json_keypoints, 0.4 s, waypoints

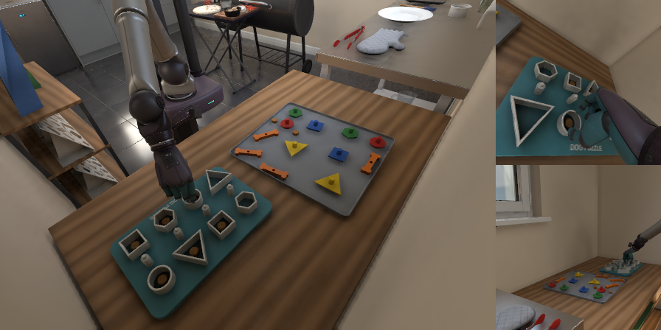R 579 -252 63, 0 0 -100, 98 -22 0, 18, tips 15 24 124, 15 70 126, 7 44 74, -10 40 65, -22 40 59. Base. Camera 1000 -356 564, -56 41 -72, 64 77 -7
{"arm": {"points": [578.8, -251.8, 183.4, 559.9, -248.0, 63.5, 597.2, -256.3, 63.4], "thumb": [15.4, 23.9, 124.2], "index": [15.2, 70.4, 125.7], "middle": [6.6, 43.8, 74.3], "ring": [-9.9, 40.3, 65.4], "little": [-21.9, 39.6, 59.1]}, "base": [0.0, 0.0, 0.000]}

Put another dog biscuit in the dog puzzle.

{"arm": {"points": [578.7, -237.9, 208.5, 559.6, -233.3, 88.5, 597.0, -241.3, 88.4], "thumb": [15.5, 23.2, 124.2], "index": [15.1, 70.7, 125.7], "middle": [6.6, 44.0, 74.7], "ring": [-9.9, 40.2, 65.6], "little": [-21.3, 39.6, 59.3]}, "base": [-0.1, -0.1, 0.000]}
